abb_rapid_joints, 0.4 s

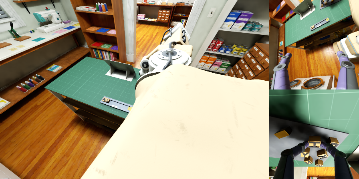R joints 80 96 -131 106 -44 -31 101, 125 -627 892, -3 -34 -94, 100 -8 0, 29, tips 0 -22 146, 0 24 147. L joints 112 33 -72 142 -66 4 -169, 288 44 1252, 25 -58 -77, -88 19 -43, 126, tips 0 75 146, 0 -74 147. Torso joints 640. Base. Head -70 50. Camera 40 -75 1505, 22 -60 -77, -94 -34 0
T_ROB_R: MoveAbsJ [80.0,96.0,-130.7,106.5,-43.7,-31.4,100.8], vmax, fine, tool0;
T_ROB_R: g_MoveTo 29.2;
T_ROB_R: Set_thumb [0.0,-22.0,146.3];
T_ROB_R: Set_index [0.0,23.8,146.7];
T_ROB_L: MoveAbsJ [112.1,33.3,-72.1,141.8,-66.2,4.4,-169.4], vmax, fine, tool0;
T_ROB_L: g_MoveTo 126.1;
T_ROB_L: Set_thumb [0.0,74.6,146.0];
T_ROB_L: Set_index [0.0,-74.1,146.5];
Set_torso [640.4];
Set_base [0.0,0.0,0.0];
Set_head [-70.0,50.0];

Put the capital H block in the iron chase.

T_ROB_R: g_MoveTo 12.2;
T_ROB_R: Set_thumb [0.0,5.0,133.3];
T_ROB_R: Set_index [0.0,-14.2,127.7];
Set_base [0.0,-0.1,0.0];
